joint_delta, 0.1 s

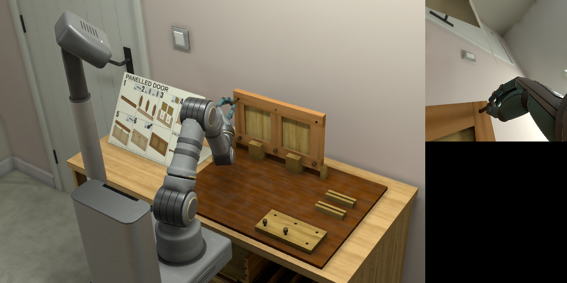R joints -14 38 2 114 -14 -91 -45, 590 190 229, 100 5 5, -7 68 73, 6, tips 13 31 104, 20 51 105, 5 49 105. Torso joints 574. Base. Camera -887 -927 1269, 65 53 -54, 60 -80 -6

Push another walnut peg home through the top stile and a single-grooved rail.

R505528488470468473507494t501514495i499492497m500492496 B500500500
